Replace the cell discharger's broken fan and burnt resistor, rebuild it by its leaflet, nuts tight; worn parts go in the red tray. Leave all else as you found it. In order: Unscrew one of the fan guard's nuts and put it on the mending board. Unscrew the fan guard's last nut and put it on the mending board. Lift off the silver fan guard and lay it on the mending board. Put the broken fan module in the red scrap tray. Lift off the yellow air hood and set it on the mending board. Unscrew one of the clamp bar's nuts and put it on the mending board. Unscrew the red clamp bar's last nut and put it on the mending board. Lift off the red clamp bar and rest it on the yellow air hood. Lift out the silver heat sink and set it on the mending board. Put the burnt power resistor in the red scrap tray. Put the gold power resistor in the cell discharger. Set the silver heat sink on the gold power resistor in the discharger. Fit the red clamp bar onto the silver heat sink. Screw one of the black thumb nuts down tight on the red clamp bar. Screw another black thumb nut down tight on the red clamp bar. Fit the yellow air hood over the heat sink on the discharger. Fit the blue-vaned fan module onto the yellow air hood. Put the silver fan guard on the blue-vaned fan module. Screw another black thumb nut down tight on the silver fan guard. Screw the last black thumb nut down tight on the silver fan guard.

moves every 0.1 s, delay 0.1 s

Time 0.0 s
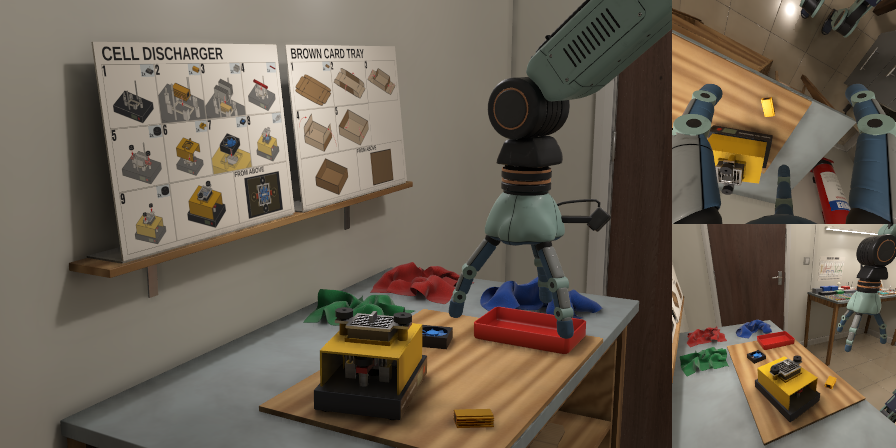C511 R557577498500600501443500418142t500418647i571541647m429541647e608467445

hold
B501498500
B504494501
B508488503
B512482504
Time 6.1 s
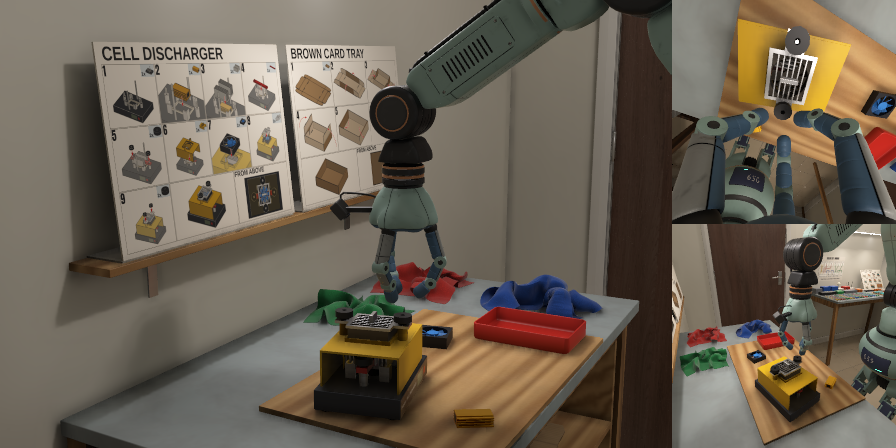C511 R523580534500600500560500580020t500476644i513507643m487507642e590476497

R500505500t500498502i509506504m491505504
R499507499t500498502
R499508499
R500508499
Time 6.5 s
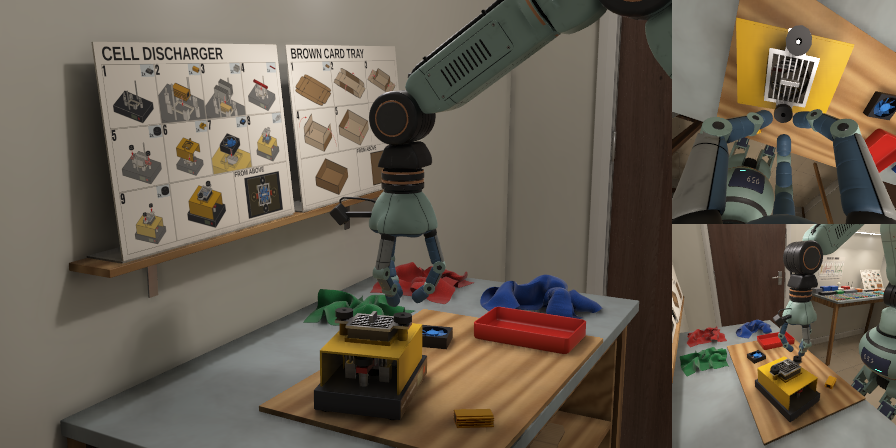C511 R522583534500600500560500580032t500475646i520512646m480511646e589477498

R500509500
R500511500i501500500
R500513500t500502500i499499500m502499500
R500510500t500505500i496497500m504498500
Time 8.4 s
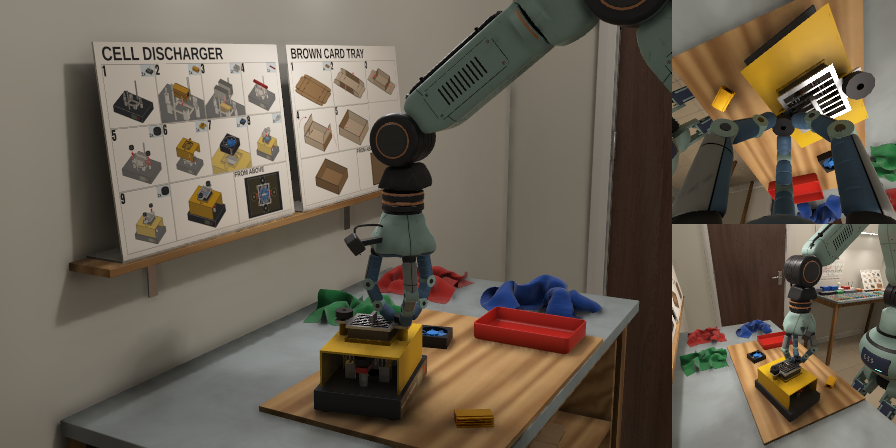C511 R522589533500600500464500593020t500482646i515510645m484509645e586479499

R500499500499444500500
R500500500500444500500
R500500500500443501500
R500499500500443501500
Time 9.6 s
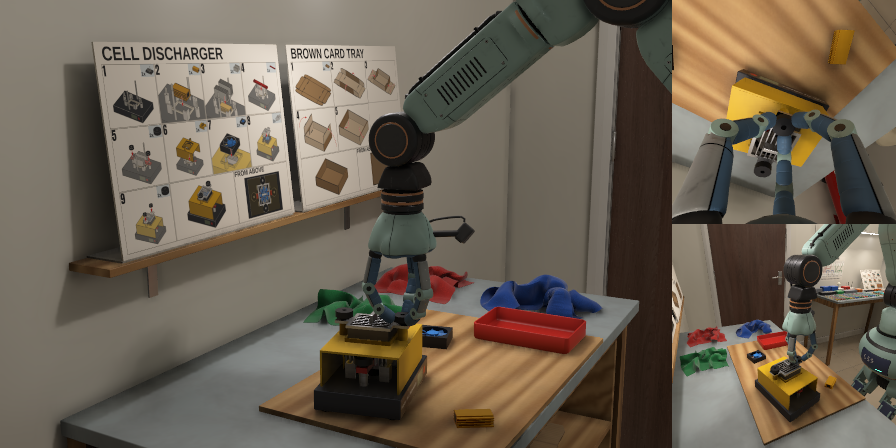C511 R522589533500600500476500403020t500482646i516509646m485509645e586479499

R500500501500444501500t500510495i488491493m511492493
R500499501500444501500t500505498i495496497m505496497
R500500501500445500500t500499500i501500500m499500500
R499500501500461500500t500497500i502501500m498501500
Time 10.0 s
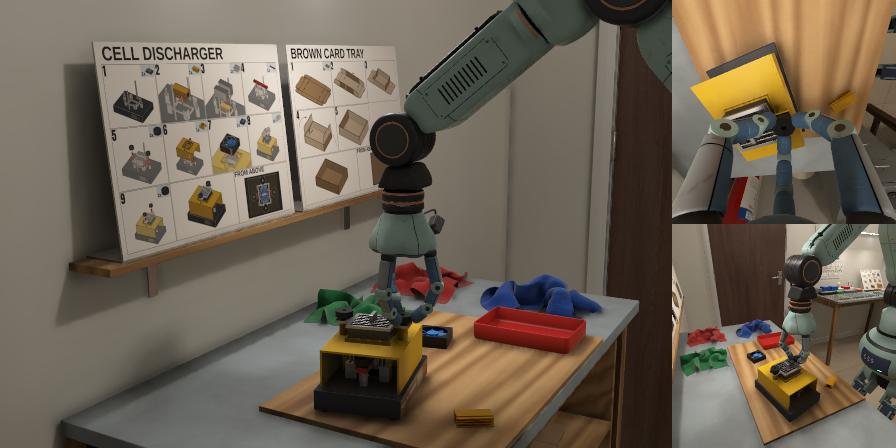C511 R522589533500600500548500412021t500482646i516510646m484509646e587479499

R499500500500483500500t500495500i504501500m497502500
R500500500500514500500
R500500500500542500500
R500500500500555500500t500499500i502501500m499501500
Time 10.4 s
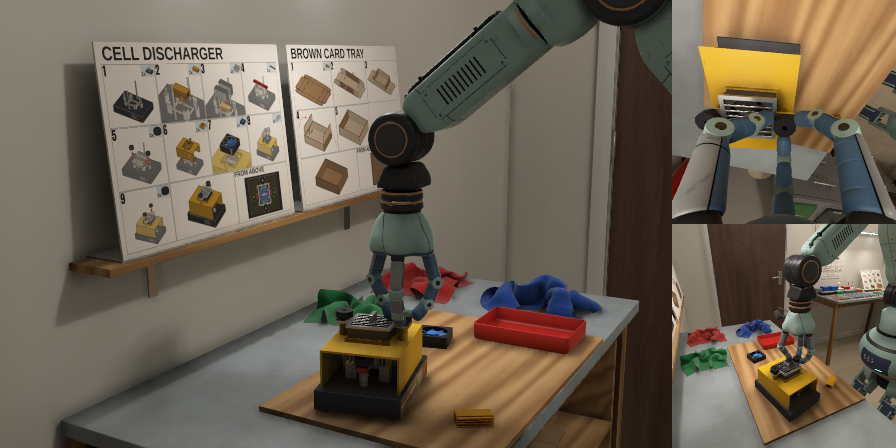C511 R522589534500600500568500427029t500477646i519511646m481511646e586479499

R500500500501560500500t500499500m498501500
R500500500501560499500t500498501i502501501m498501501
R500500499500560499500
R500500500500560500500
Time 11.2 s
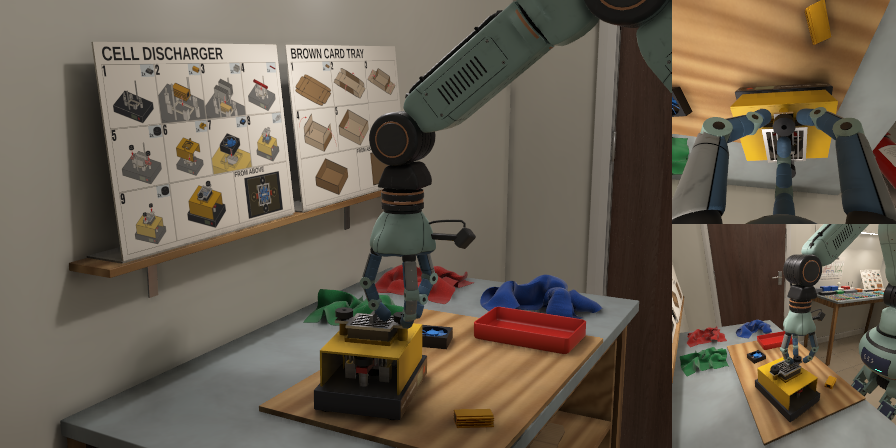C511 R522589534500600500416500446035t500475647i522513647m478513647e587479499

R500500500500561499500
R500500500500559500500
R500500500500559500500
R500500500500560500500
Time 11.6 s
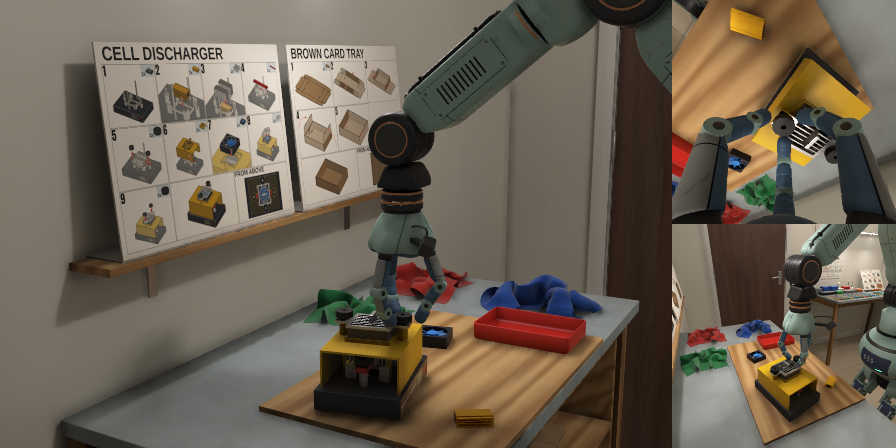C511 R522589533500600500410500543035t500475647i522513647m478513647e586479499

R500500500500559500500
R500500500500559500500
R500500500500560499500
R500500500500559499500
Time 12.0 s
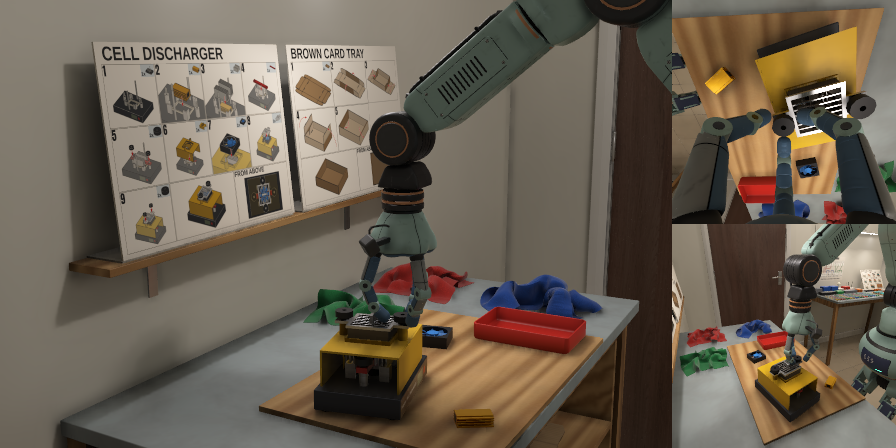C511 R522589533500600500466500594035t500475647i522513647m478513647e587479499

R500500500501560500500
R500500500501561500500
R500500500500560500500
R500500500500560500500
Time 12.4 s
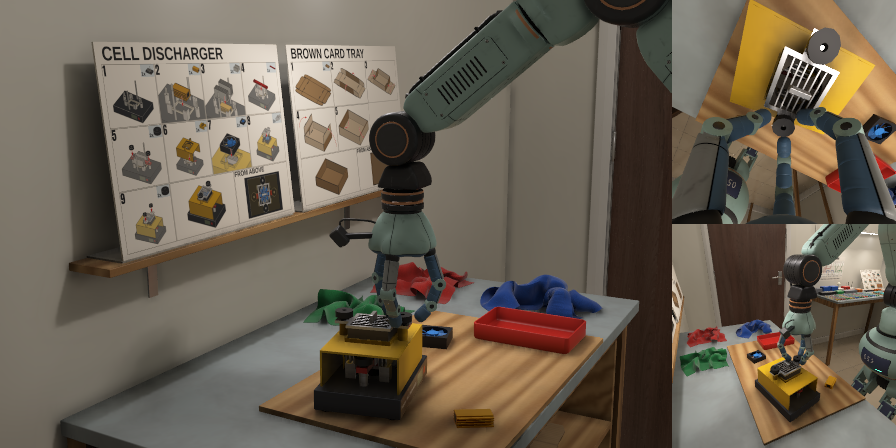C511 R522589533500600500561500579035t500475647i522513647m478513647e587479499

R500500500500560499500t500503500i498499500m502499500
R500500500500560499500t500505500i495497500m505497500
R500500500500558500500t500505500
R500500500501541500500t500505500i495497500m505497500
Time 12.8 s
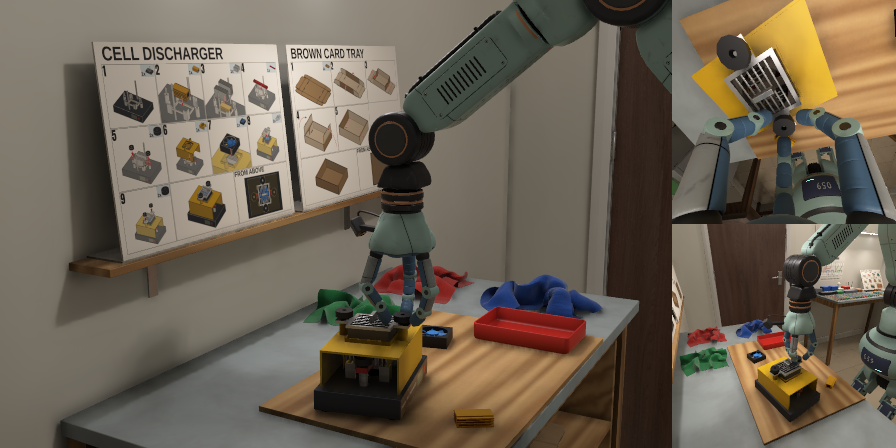C511 R522589534500600500600500502028t500478647i519511647m481511647e587479499

R500500500500519500500t500503499i497498499m503498499
Rt500506497i493496496m508495496
Rt500509496i489494494m511492494
R500500500500499500500t500508496m511492494
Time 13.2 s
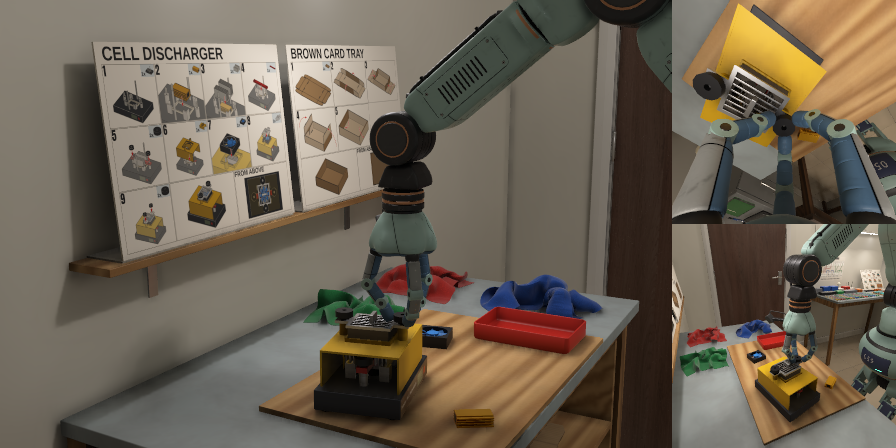C511 R522589534500600499597500475022t500481646i516509646m484511647e587479499

R500499500500482500500
R500499500500458500500
R500499499500445500500t500508497i490493495m511492494
R500499499500441501500t500510496i489492494m514492493
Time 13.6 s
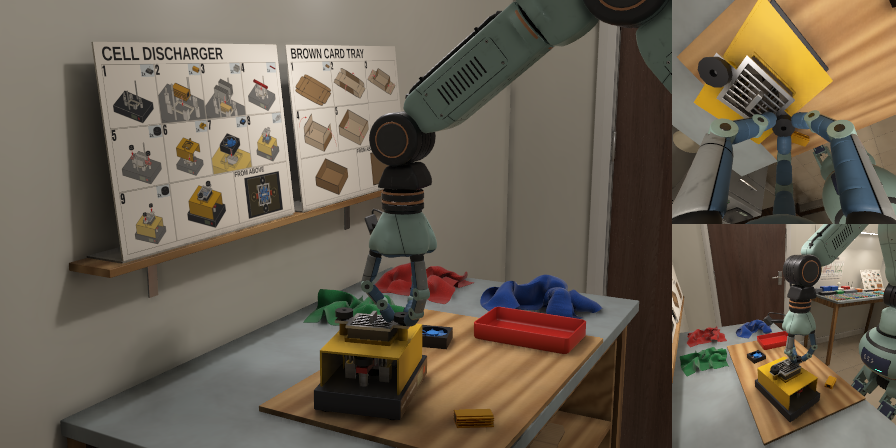C511 R522589534500600499600500505021t500482646i515510646m483510646e586479499

R500499499500441501500t500511495i487491493m515491492
R500499500500439500500i487491492
R500499500500441500500
R500499500500439500500
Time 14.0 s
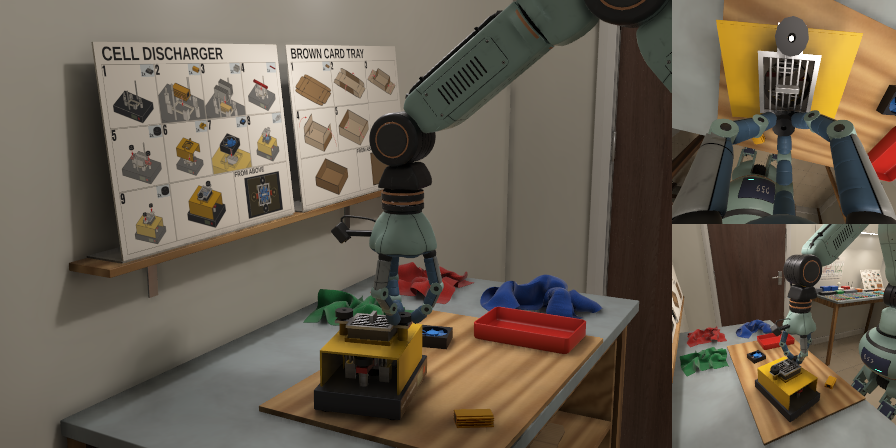C511 R522589534500600500550500587020t500482646i515509646m484510646e586479499

R501499499499440501500
R501499499499441500500
R501499500500441500500
R501499500500440500500
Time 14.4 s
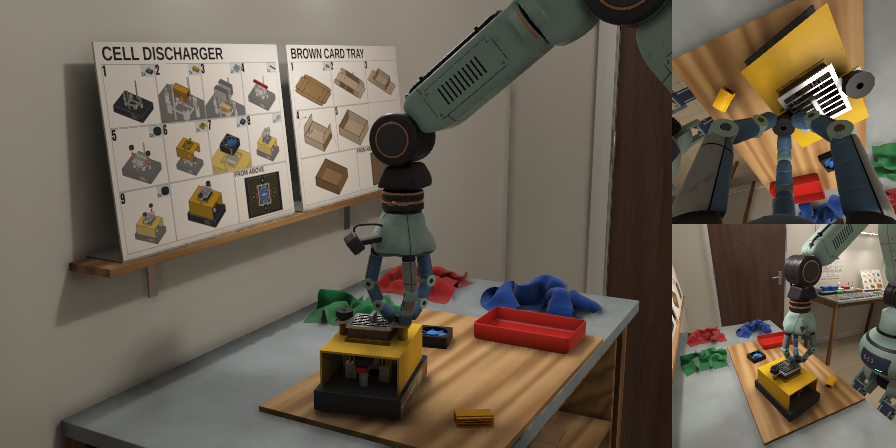C511 R522589533500600500464500593020t500482646i515509646m484510646e587479499

R501499500499439501500
R501499500499440500500
R501499500500440500500i488490493
R500499500500439500500
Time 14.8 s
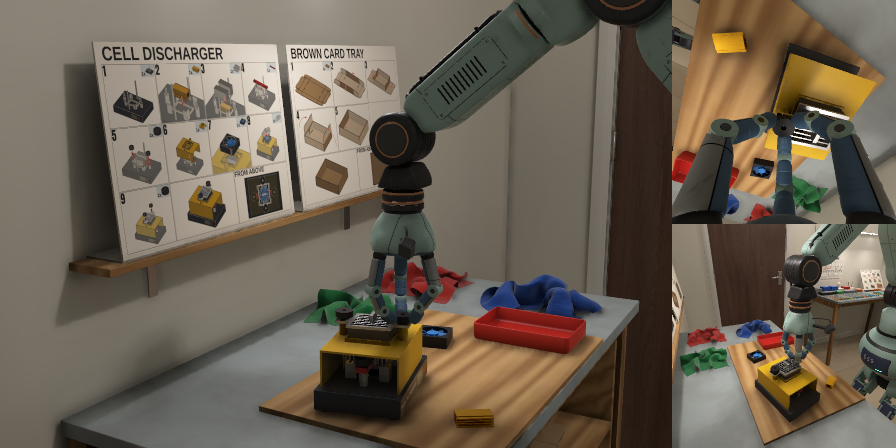C511 R522589533500600500405500531020t500482646i515510646m484510646e587479499

R501499500500439501500
R501499500500439501500
R500499500500440500500
R500499500500440500500
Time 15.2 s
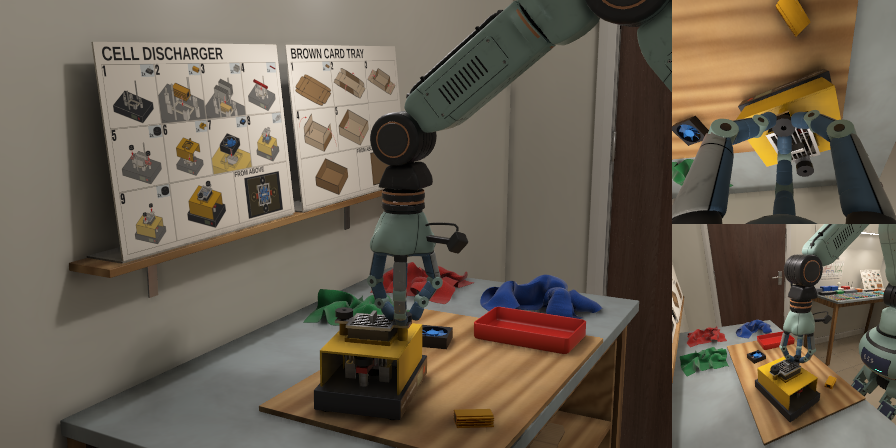C511 R522589533499600500417500444020t500482646i515509646m484510646e587479499

R500499500500441500500
R500499500500440500500
R500499501500440500500
R500499501500439500500t500510495i489491493m513492492
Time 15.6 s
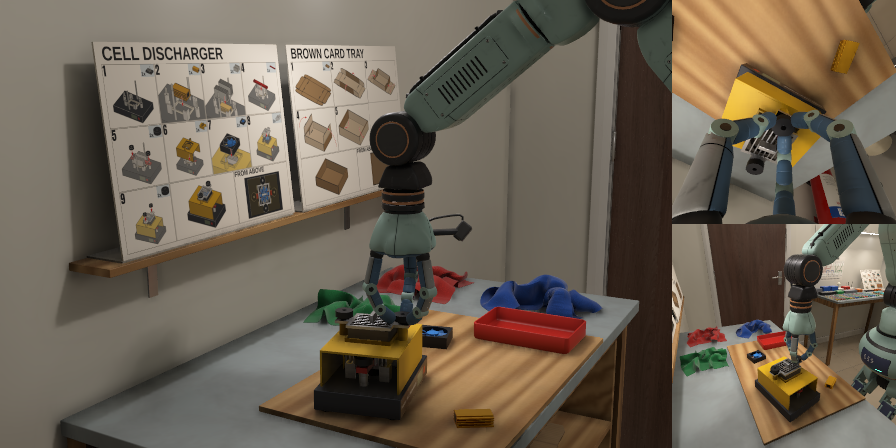C511 R522589533500600500480500402020t500482646i515509646m484510646e587479499

R500499500500441500500t500505498i495496497m506496497
R500499500499441500500t500499500i501500500m499500500
R500499500499457500500t500497500i502501500m498501500
R500500500500483501500t500496500i504502500m496502500
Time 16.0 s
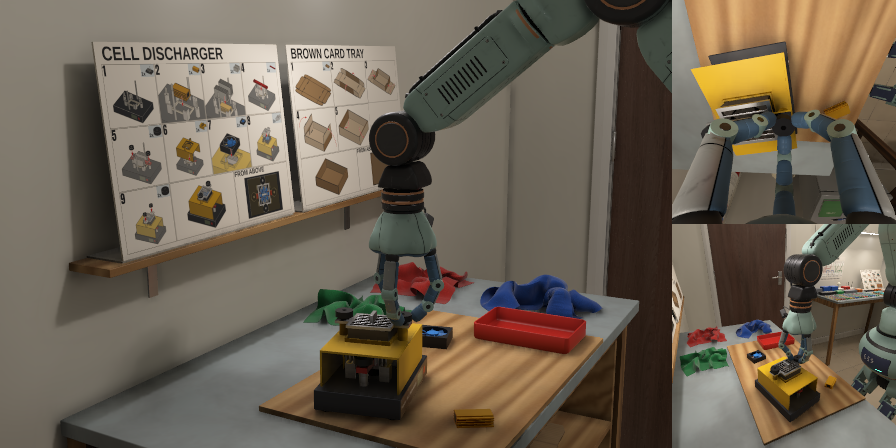C511 R522589533500600500570499429023t500480646i516510646m483510646e587479499

R500500500500514500500t500496500m497502500
R500500500500541500500
R500500500500556500500t500498500i502501500m498501500
R500500500500560500500i502501500
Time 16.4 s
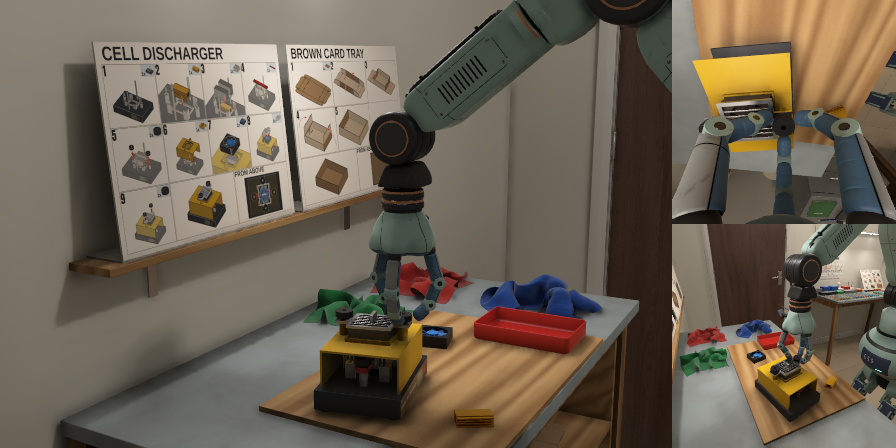C511 R522589533500600500554500416030t500476646i520511646m480512646e587479499

R500500500500560499500
R500500500500561499500t500499500m499500500
R500500500500560499500
R500500500500560499500
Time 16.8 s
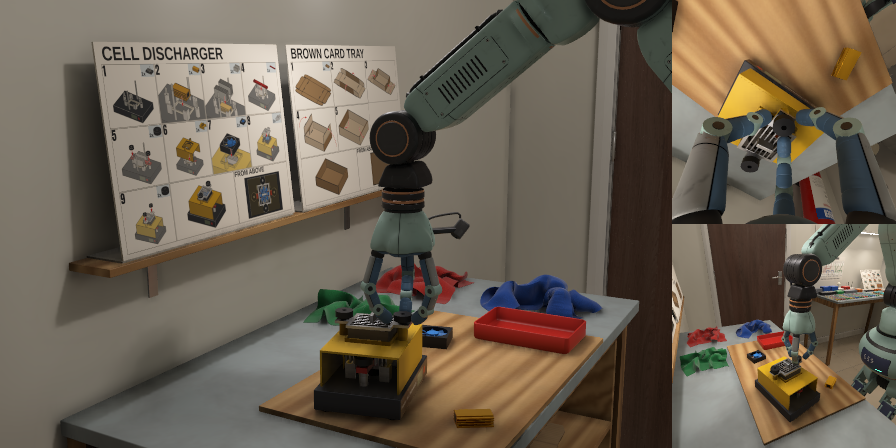C511 R522589533500600500468500405033t500475646i521512646m479512646e587479499

R500500500501560500500
R500500500501560500500
R500500500500560500500
R500500500500561499500
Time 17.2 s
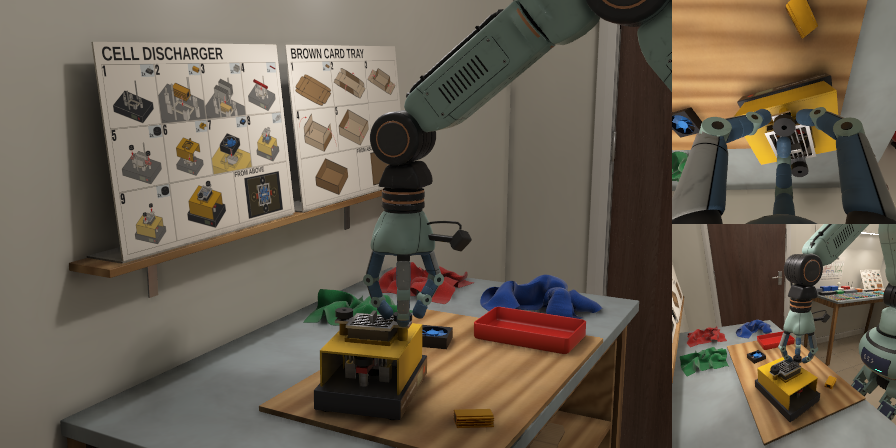C511 R522589533500600500406500465034t500475646i521512646m478512646e587479499

R500500500500561499500
R500500500500559500500
R500500500500559500500
R500500500500560500500
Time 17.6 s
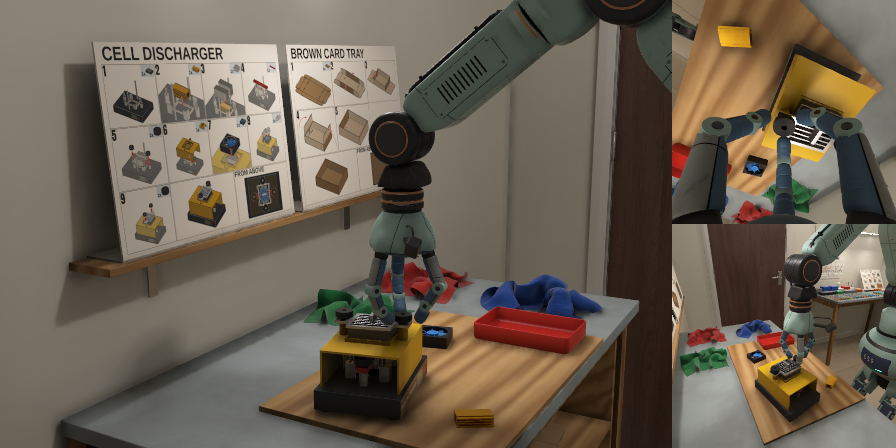C511 R522589533500600500421500561034t500475646i521512646m478512646e587479499

R500500500500559500500
R500500500500559500500
R500500500501561500500
R500500500501559499500
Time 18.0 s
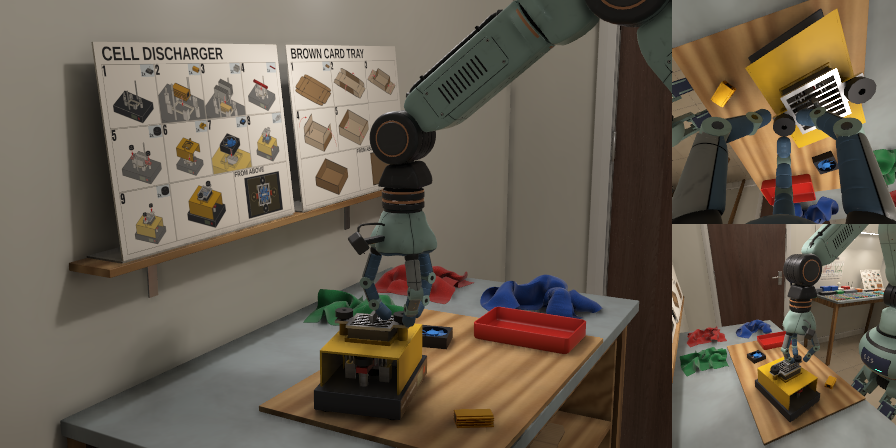C511 R522589533500600500488500599034t500475646i521512646m478512646e587479499

R500500500500560499500
R500500500500561500500
R500500500500560500500
R500500500500559500500t500501500i499500500m502499500
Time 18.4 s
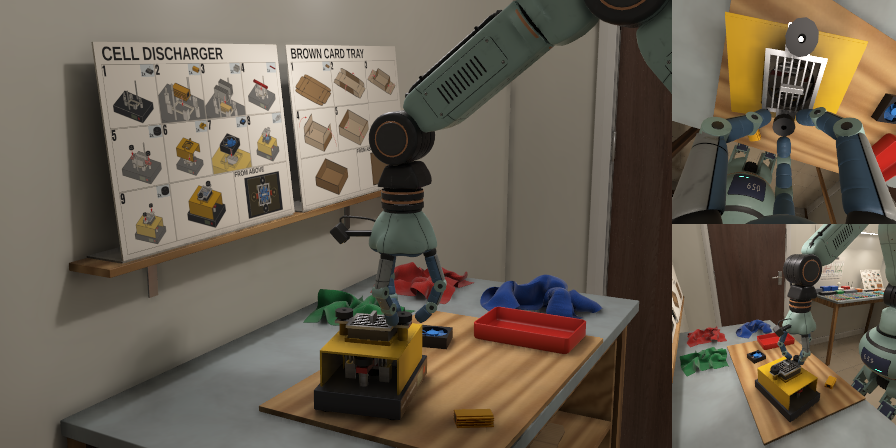C511 R522589533500600500577500564034t500475646i521512646m478512646e587479499

R500500500501560500500t500504500i497498500m504498500
R500500500501560499500
R500500500500542499500t500504500i497498500m504498500
R500500500500517500500t500504500i497498500m504498500
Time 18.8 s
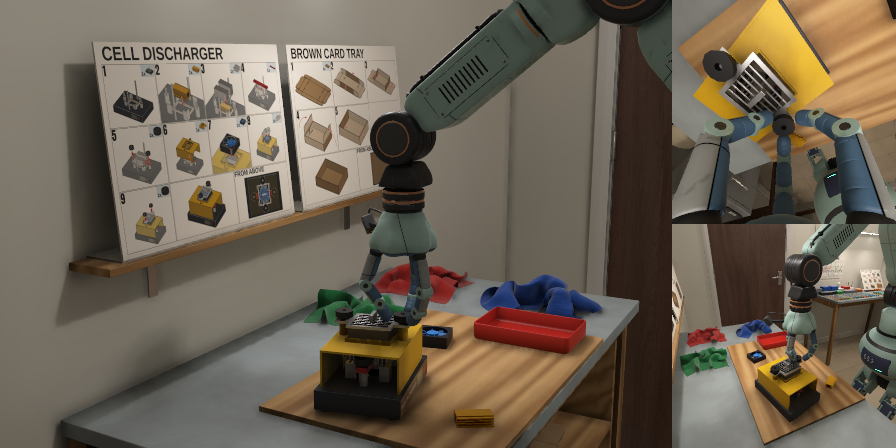C511 R522589533500600500599500483027t500478646i519511646m481511646e587479499

R500500500500504500500t500504500i497498500
Rt500499500i499499500m501499499
R500500500500499500500t500503498i496498498m505497497
R500500500500482500500t500507497i492496496m509494495
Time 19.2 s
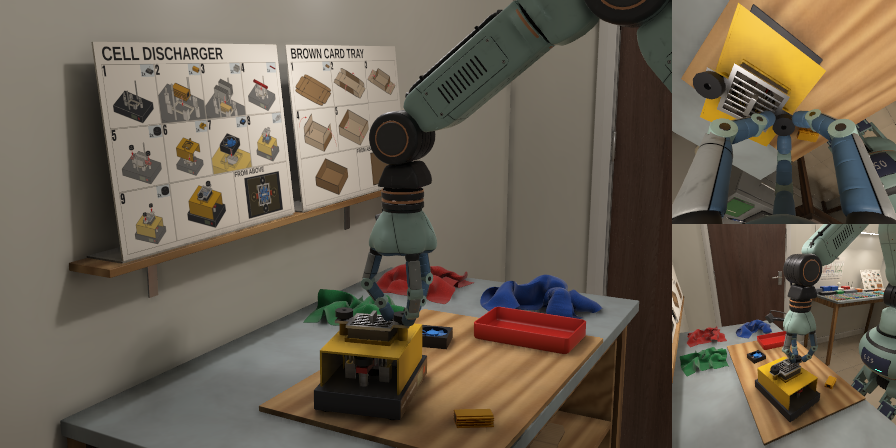C511 R522589533500600500597500475024t500479647i517510646m483510647e587479499

R500500500500458501500t500509496i490495495m511493494
R500500500500444501500i491494495m512494494
R500500500500441500500t500509496i490492494m514493493
R500500500500440500500t500510496i489491494m515493493
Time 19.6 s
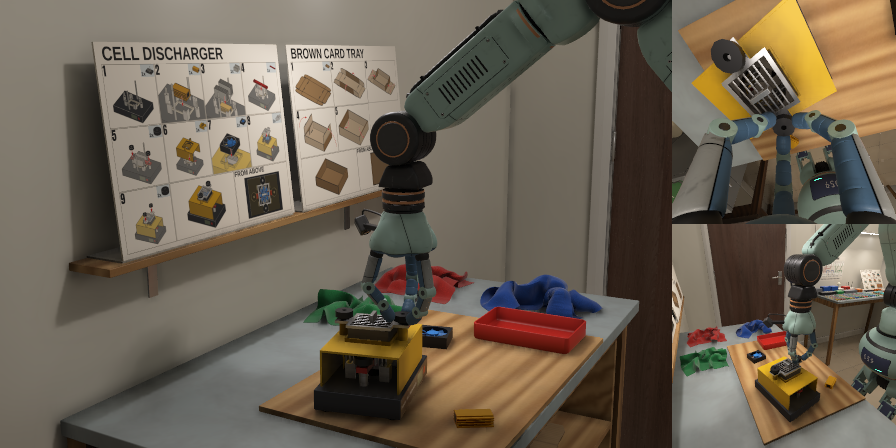C511 R522589533500600500597500526021t500481646i515510645m483509646e587479499

R500499500499441500500t500511495i487491493m516492492
R500499500499440500500
R499500500500439501500
R500500500500440501500m515493492
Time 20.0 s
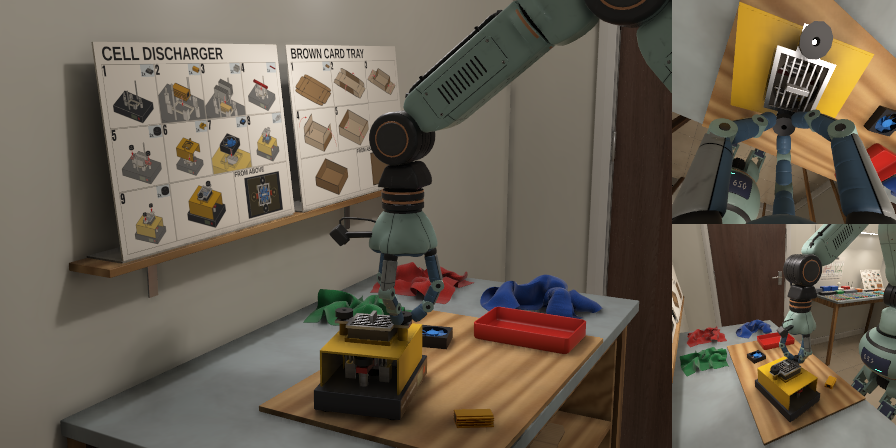C511 R522589533500600500530500595020t500482646i516509645m484509646e587479499

R500499500500439500500
R500500500500439500500
R500500500499439500500
R500499499499441500500
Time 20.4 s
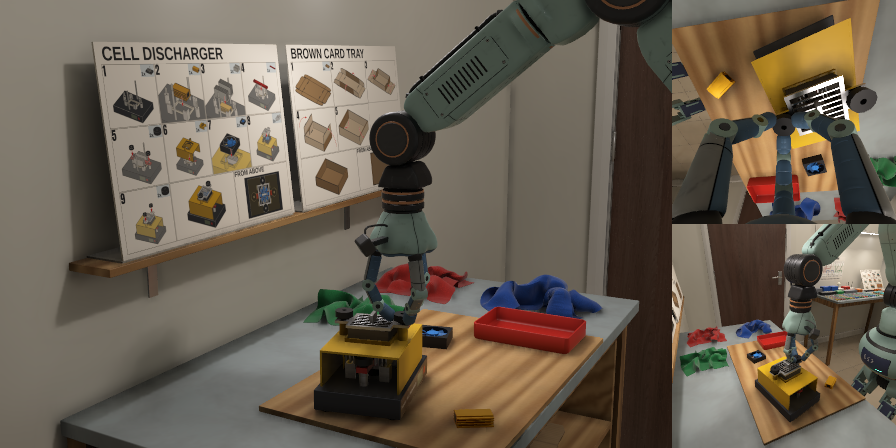C511 R522589534500600500444500583020t500482645i516509645m484509646e587479499

R500500499500439500500
R500500499500440501500
R500499499500439500500
R500499500500439500500
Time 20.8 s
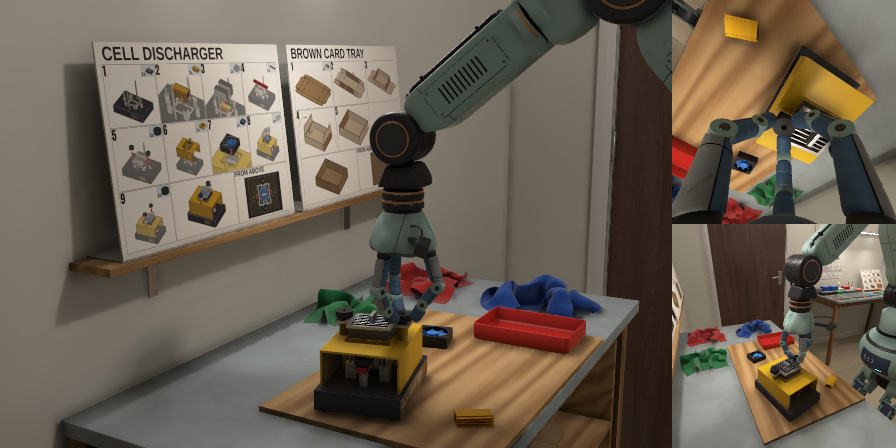C511 R522589534500600500402500520020t500482645i516509645m484509646e587479499

R500500500499439500500
R501500499499441500500
R501500499500439500500
R501499500500441500500
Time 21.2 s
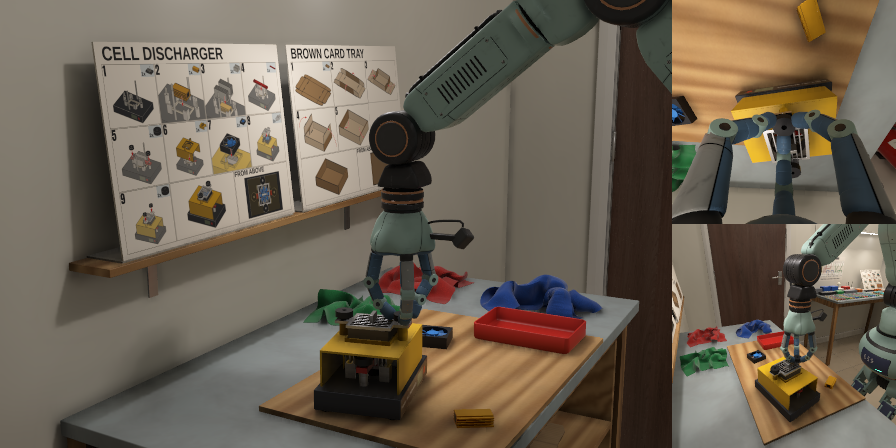C511 R522589533500600500431500427020t500482645i516509645m484509646e587479499

R501499500500440500500
R501500500500441501500i488490492m516494492
R501500500500440501500t500509496i489491493m515494493
R501499500500439500500t500504498i495496497m507497497
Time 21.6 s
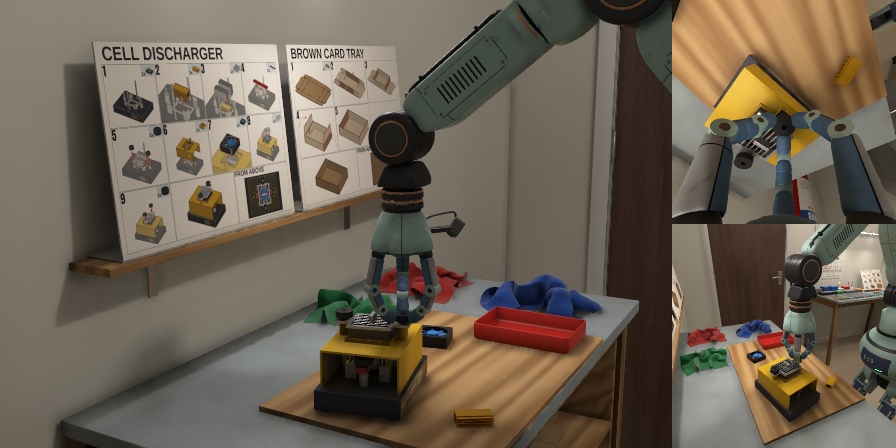C511 R522589533500600500502500400020t500482645i516509645m484509646e587479499

R501499500500440500500t500499500i500501500m499500500
R501500500500458500500t500498500i502502500m498501500
R500500501t500496500i503502500m497502500
R500500500500514500500i503501500
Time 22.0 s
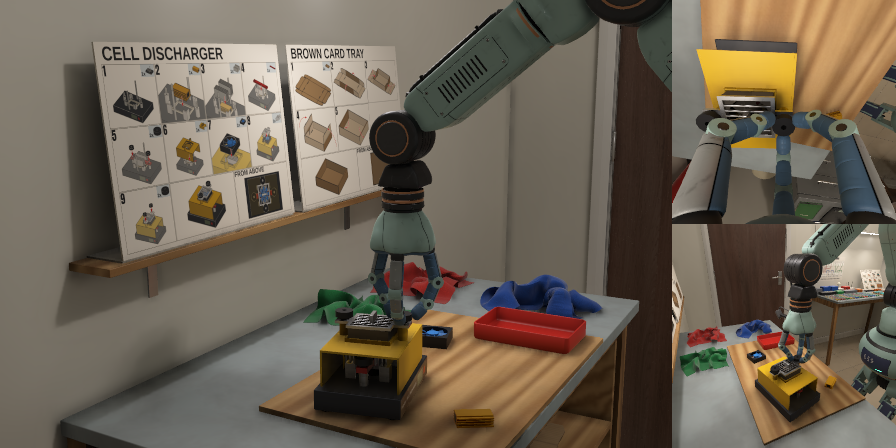C511 R522589533500600500575500434025t500479646i517511645m482509646e587479499

R500500500500542500500t500499500
R500500500500556500500t500499500i502501500m498501500
R500500500500559500500t500499500i502501500m498501500
R500500500500560499500t500498501i502501501m498502500
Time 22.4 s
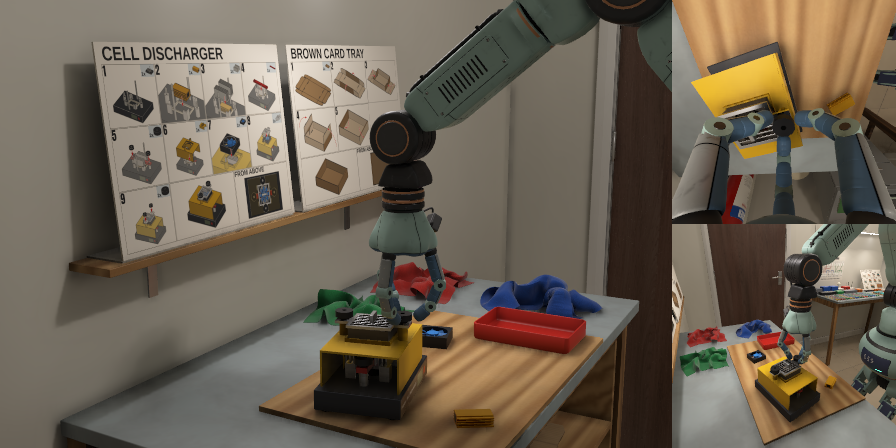C511 R522589533500600500533500406029t500477646i519512646m480511646e587479499

R500500500500561499500
R500500500500560499500
R500500500500559500500t500499500i501500500
R500500500501560500500
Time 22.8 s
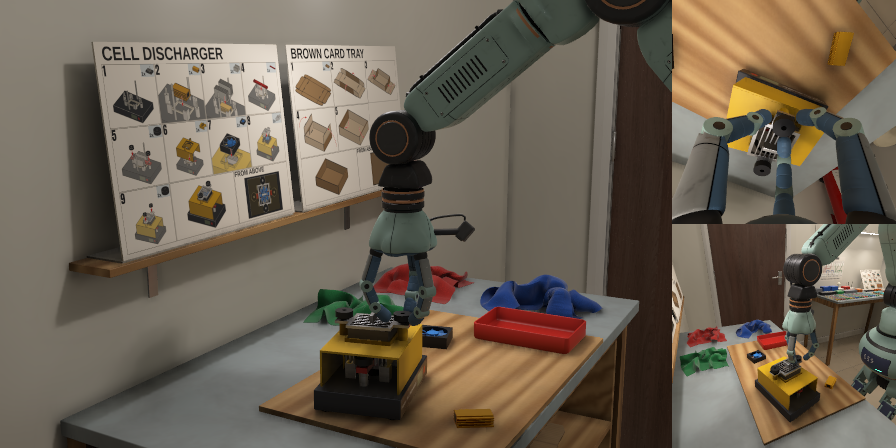C511 R522588533500600500438500421034t500475647i521513646m479513646e587479499

R500500500501560499500
R500500500500561499500
R500500500500560500500
R500500500500561500500
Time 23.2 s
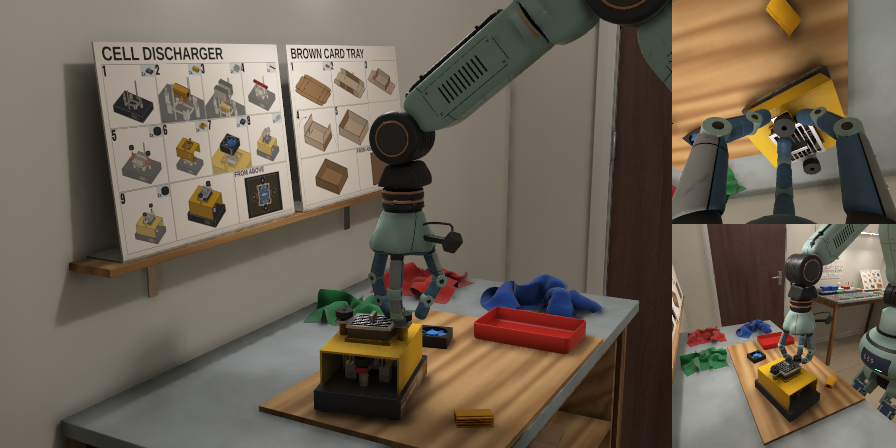C511 R522589533500600500400500499035t500474646i522513646m478513646e587479499

R500500500500559500500
R500500500500560500500
R500500500500559500500
R500500500500559500500
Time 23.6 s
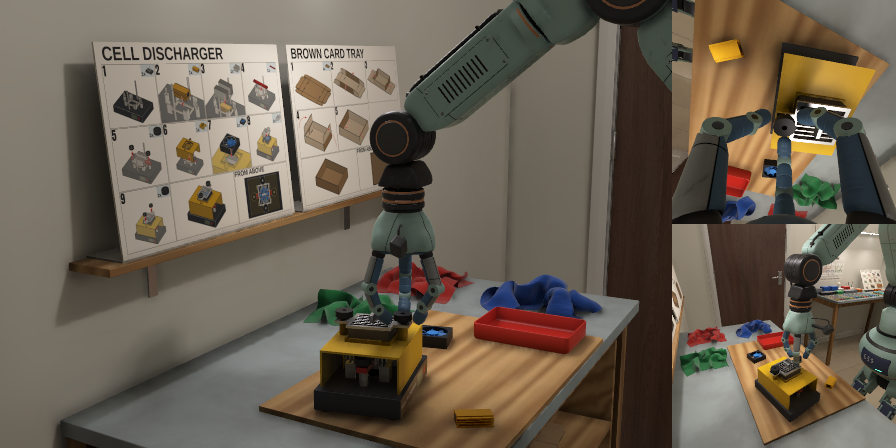C511 R522588533500600500437500578035t500474646i522513646m478513646e587479499

R500500500500560499500
R500500500500560499500
R500500500501559500500
R500500500501559500500
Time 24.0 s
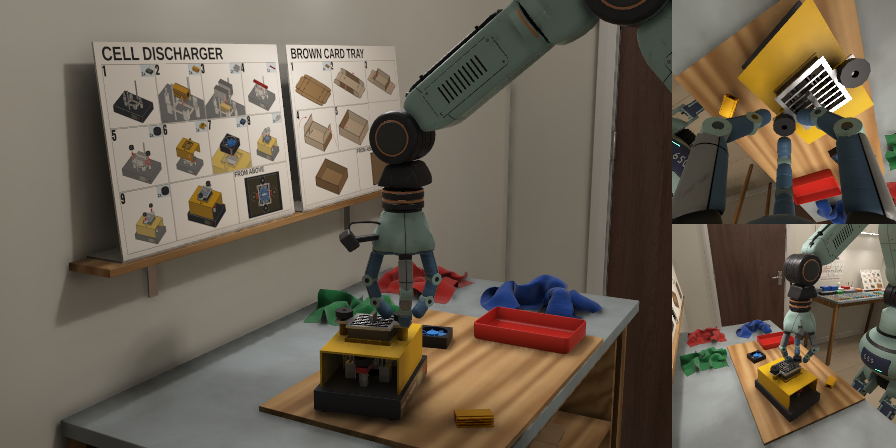C511 R522589533500600500520500598035t500474646i522513646m478513646e587479499

R500500500500561500500
R500500500500560500500
R500500500500559499500t500502500i499499500m501499500
R500500500500560499500t500505500i496498500m503498500
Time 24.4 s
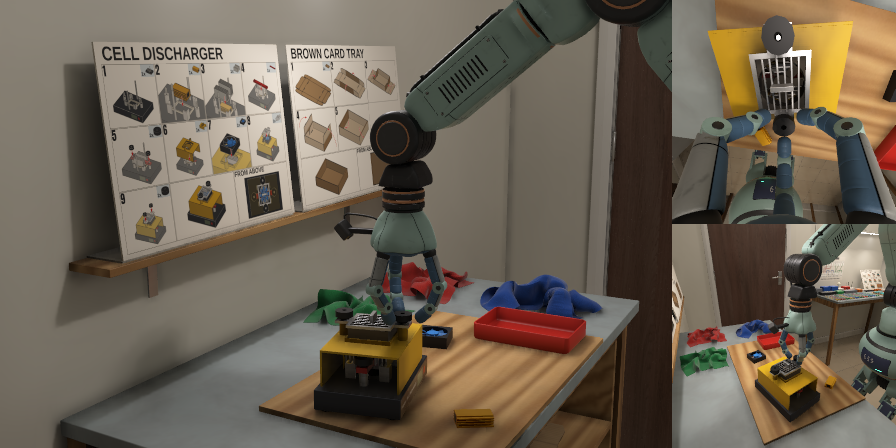C511 R522588533500600500589500545035t500474646i522512646m478513646e587479499

R500500500501559500500
R500500500501542500500t500505500i496498500m503498500
R500500500500518500500t500505500i496498500m504498500
Rt500499500i496498500m504498500
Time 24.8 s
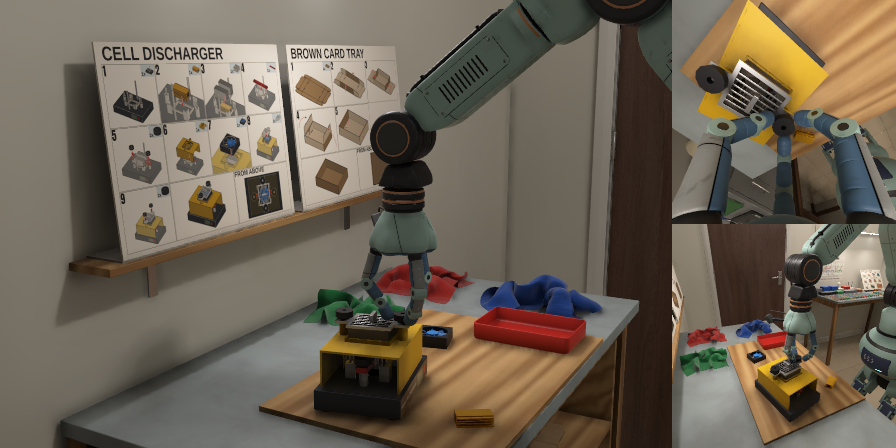C511 R522588533500600500598500478027t500479647i519511646m481511646e587479499

R500500500t500502499i499500500m501499500
Rt500507497i494496497m506496497
R500500500500482500500t500513494i488493493m512493493
R500500500500458500500t500514494i485491492m515492492
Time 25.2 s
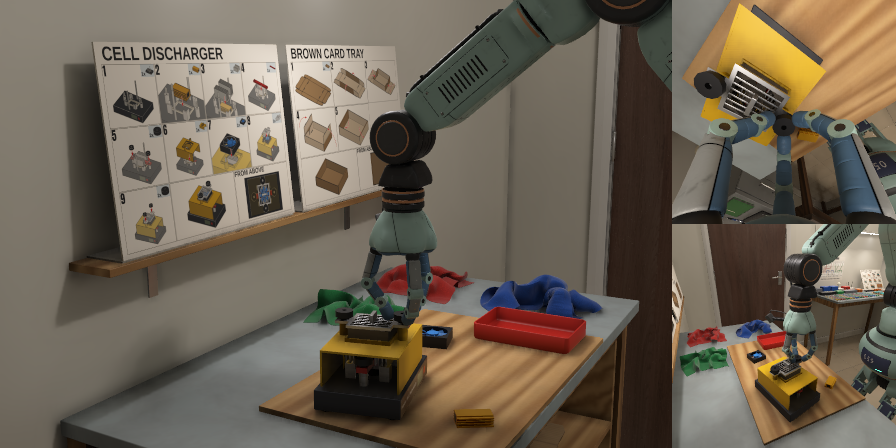C511 R522589533500600500599500485021t500481646i516510646m484509646e587479499

R500500500500444500500i486491492
R500499500500440500500
R501499500500440501500i487490492
R501499500499440501500
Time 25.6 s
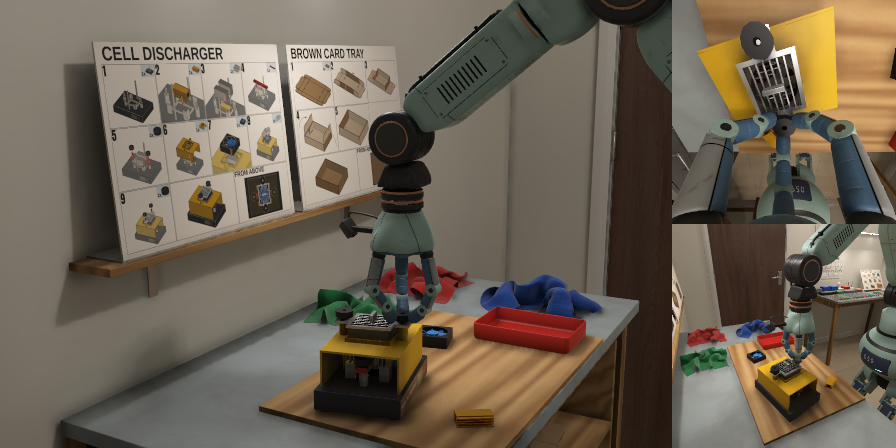C511 R522589533500600500583500556020t500482646i515510646m484508646e587479499

R500499500499439500500
R500500500500439500500
R500499500500440501500
R500499500500441500500
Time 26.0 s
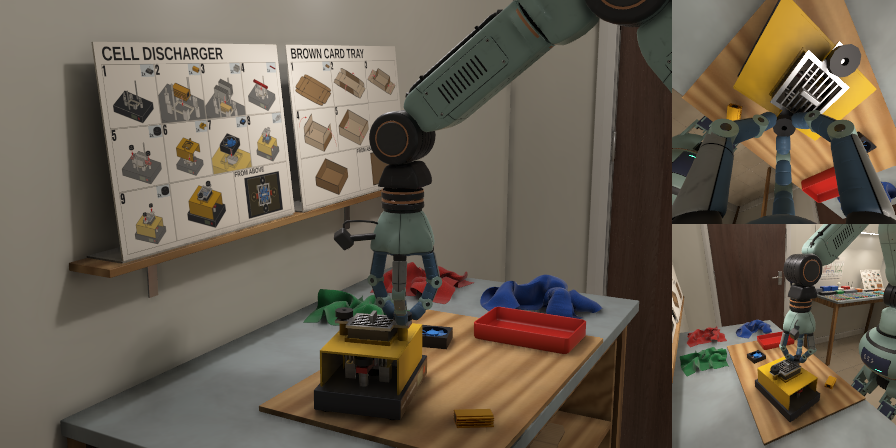C511 R522589533500600500508500600020t500482646i515510646m484508646e587479499

R500499500500439500500i487489492m515495492
R500499500500441500500
R500499500499440500500
R500499500499440500500
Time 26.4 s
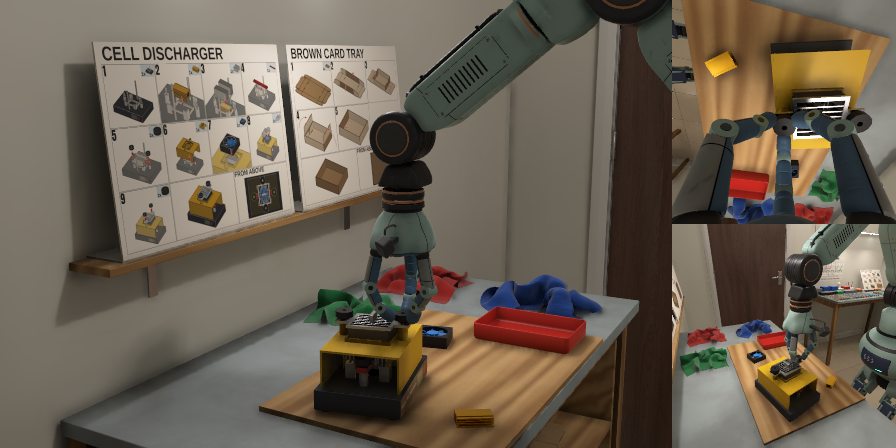C511 R522588533500600500420500560020t500482646i516509646m484509645e587479499

R500500500500440501500
R500499500500439501500
R500499500500440500500
R500500500500441500500
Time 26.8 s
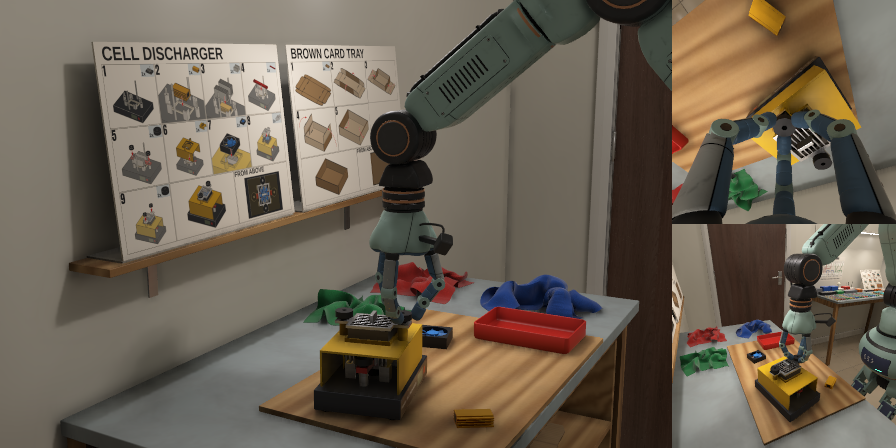C511 R522588534500600500401500485020t500482646i516509646m485509645e587479499

R500499499500440500500
R500499499500440500500
R500500500500440500500
R500499500499439500500
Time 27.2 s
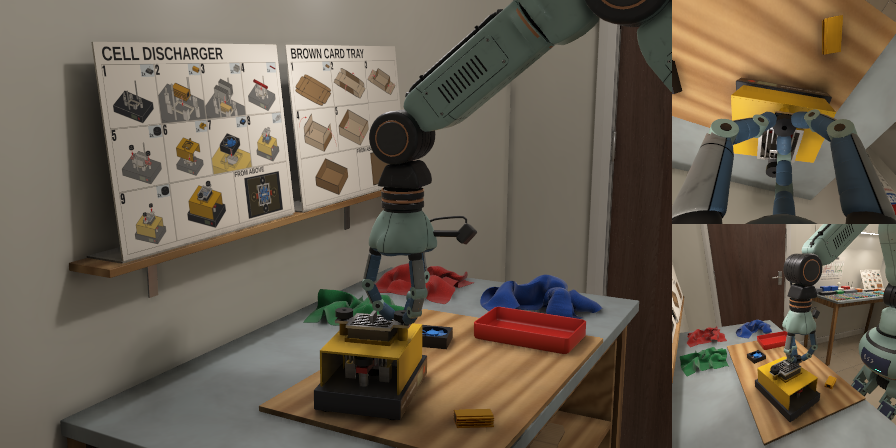C511 R522588534500600500449500414020t500482646i516509646m484509645e587479499

R500499500499441500500
R500500500500440501500t500511495i488490493m513494494
R501499499500441501500t500505498i494496497m506497497
R501499499500440500500t500499500i501500500m499500500
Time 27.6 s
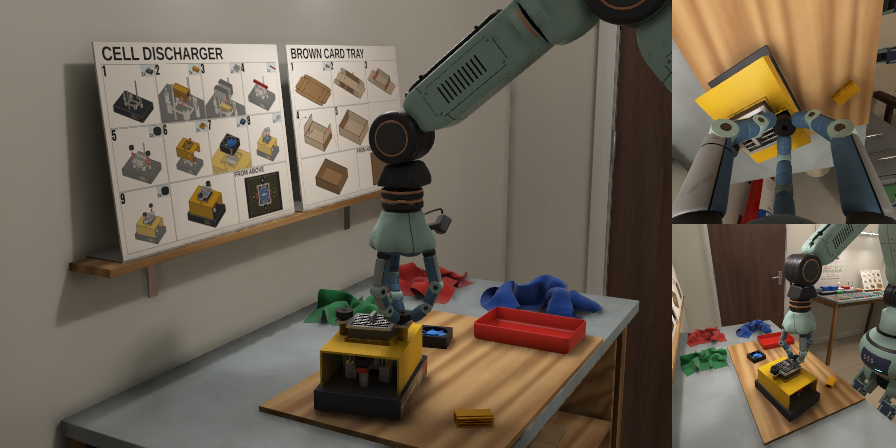C511 R522588533500600500535500406020t500482646i516509646m484509645e587479499

R500500500500457500500t500498500i502501500m498502500
Rt500496500i504502500m497503500
R501500500500514500500
R501500500500542500500
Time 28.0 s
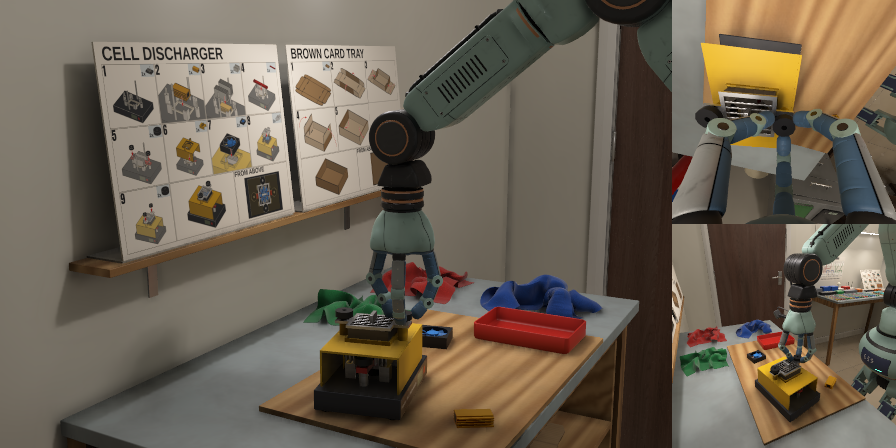C511 R522588533500600500568500427028t500477646i519511646m481511646e587479499

R500500500500556500500t500498500i502501500m498501500
R499500500500559500500t500498500m498501501
R500500500500559500500i502501501
R500500500500560499500
